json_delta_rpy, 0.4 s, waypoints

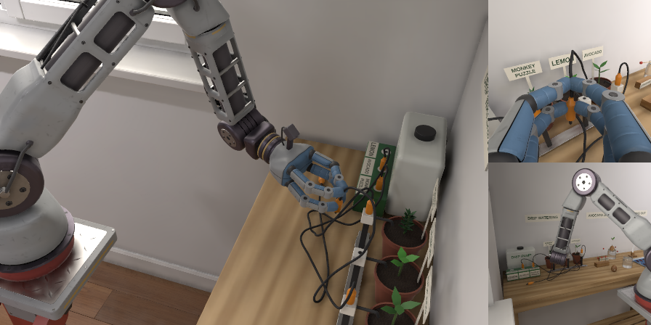R 494 -540 180, -42 -90 -12, -90 43 -9, 0, tips 19 -4 146, 18 6 146, -18 13 145, -18 -10 144. Base. Camera -199 -598 809, 73 25 -63, 33 -95 0

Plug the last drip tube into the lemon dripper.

{"arm": {"position": {"x": -54.6, "y": -51.3, "z": -4.8}, "rotation": {"roll": -3.9, "pitch": 7.5, "yaw": 5.3}, "thumb": {"thumb_x": -0.1, "thumb_y": 41.2, "thumb_z": -36.5}, "index": {"index_x": 0.0, "index_y": -52.2, "index_z": -53.9}, "middle": {"middle_x": 0.0, "middle_y": -52.0, "middle_z": -47.3}, "ring": {"ring_x": 0.0, "ring_y": 49.6, "ring_z": -45.9}}}
